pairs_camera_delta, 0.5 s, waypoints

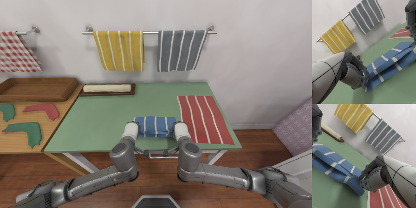R 107 156 658, 0 34 94, 1 -94 34, 0, tips 18 47 132, 25 62 136, 6 63 134, -12 57 132. L -105 156 658, 0 34 94, -1 94 -34, 0, tips 18 -46 132, 26 -60 135, 6 -60 134, -11 -56 132. Base. Head 0 46. Camera 1427, 0 -70 -72

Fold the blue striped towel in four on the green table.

R: position x=+0 y=+32 z=-7 rotation rx=+0.7 ry=-0.1 rz=+0.1 thumb thumb_x=+1 thumb_y=+13 thumb_z=-5 index index_x=-2 index_y=-13 index_z=-5 middle middle_x=+0 middle_y=-4 middle_z=-2 ring ring_x=+0 ring_y=+0 ring_z=+0 | L: position x=+0 y=+33 z=-6 rotation rx=+1.0 ry=+0.0 rz=+0.0 thumb thumb_x=+1 thumb_y=-13 thumb_z=-6 index index_x=-2 index_y=+10 index_z=-4 middle middle_x=+0 middle_y=+4 middle_z=-2 ring ring_x=+0 ring_y=+0 ring_z=+0 | base forward=+0 left=+0 turn_left=+0.0
